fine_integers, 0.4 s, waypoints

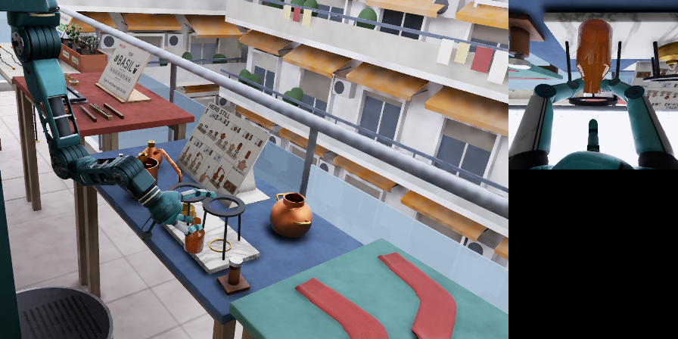R 350 -446 139, 84 -2 -55, 30 86 42, 67, tips 0 -24 153, 17 10 154, -71 41 153. Base. Camera -281 -1400 822, 60 69 -41, 78 -61 11
35034,-44642,13884,5886,20841,2861,6709,0,-2377,15263,1714,990,15361,-7099,4099,15254,0,0,0

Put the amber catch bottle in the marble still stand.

37924,-44517,13550,5646,20818,2459,5198,0,-1495,14939,684,372,14870,-7094,4123,15247,-2,1,-1
